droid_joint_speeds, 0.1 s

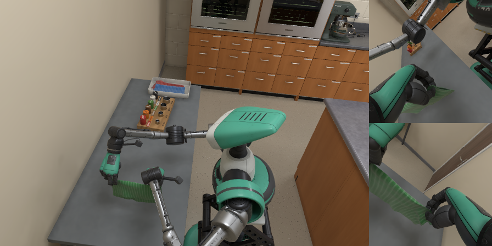R joints 86 -1 -43 56 73 -90 -42, 575 89 211, 6 -1 -100, 2 100 -1, 0, tips 16 42 122, 23 55 125, 6 53 124, -10 43 56, -22 42 51. L joints 86 59 -57 122 111 -78 -27, 380 99 215, 4 0 -100, 1 100 0, 0, tips 16 -43 122, 23 -57 124, 5 -55 124, -10 -43 56, -22 -42 51. Torso joints 229. Base. Camera 265 858 1190, 2 -78 -62, -99 -8 7

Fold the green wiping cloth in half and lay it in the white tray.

[0.05, 0.00, 0.03, -0.02, 0.02, -0.04, 0.01, 1.00, 0.000, 0.000, 0.000, 0.000, 0.000, 0.000, 0.000, 0.000, 0.000, 0.000, 0.000, 0.000, 0.000, 0.000, 0.000, 0.07, -0.07, 0.03, -0.04, 0.03, -0.06, 0.06, 1.00, 0.000, 0.000, 0.000, 0.000, 0.000, 0.000, 0.000, 0.000, 0.000, 0.000, 0.000, 0.000, 0.000, 0.000, 0.000, 0.000, 0.000, 0.000, 0.00]
